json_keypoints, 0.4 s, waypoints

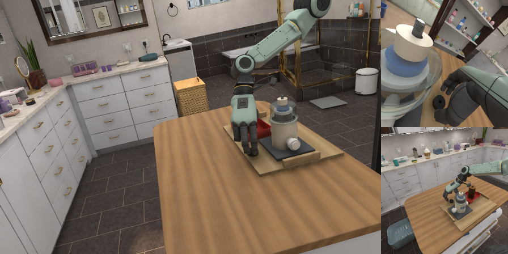R 533 412 835, -1 0 -100, 14 99 0, 49, tips 20 22 149, 31 90 150, 8 90 150, -13 48 79. Camera 532 1219 1271, 22 -90 -39, -97 -16 -18
{"arm": {"points": [534.1, 412.3, 954.6, 528.7, 377.9, 834.7, 538.3, 446.2, 834.5], "thumb": [19.6, 22.1, 148.5], "index": [30.9, 90.0, 149.8], "middle": [8.3, 90.1, 149.6], "ring": [-13.3, 48.2, 79.4]}}

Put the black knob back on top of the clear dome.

{"arm": {"points": [534.5, 412.7, 933.5, 529.5, 378.0, 813.6, 538.6, 446.9, 813.4], "thumb": [19.7, 21.5, 148.5], "middle": [8.3, 90.9, 149.5], "ring": [-13.3, 48.2, 78.7]}}
